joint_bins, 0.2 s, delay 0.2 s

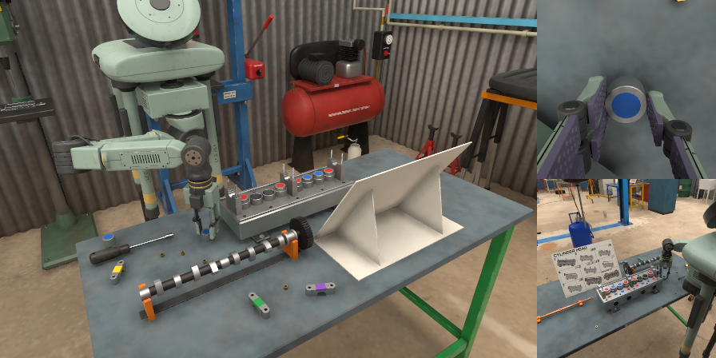R joints 82 98 -77 137 -75 93 -78, 537 -65 35, 0 0 -100, -70 -71 0, 33. Torso joints 599. Base. Camera 1382 -326 652, -77 43 -47, 50 86 -3

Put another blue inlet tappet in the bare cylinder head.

127 133 139 124 139 133 127 63 128 128 128 128
